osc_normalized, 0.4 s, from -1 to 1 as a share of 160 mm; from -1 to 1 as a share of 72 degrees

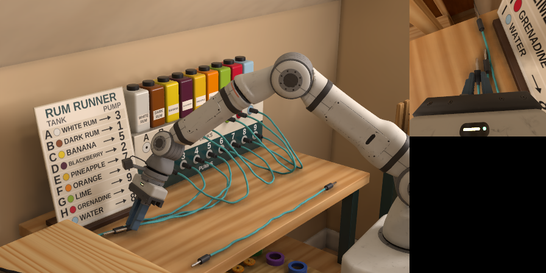R 670 370 29, 17 46 -87, 93 -37 -1, 15. Base. Camera -349 1429 799, 56 -76 -34, -80 -59 -1

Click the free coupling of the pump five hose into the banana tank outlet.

[0.019, -0.190, 0.472, -0.002, -0.002, -0.191, 1.00, 0.000, 0.000, 0.000]
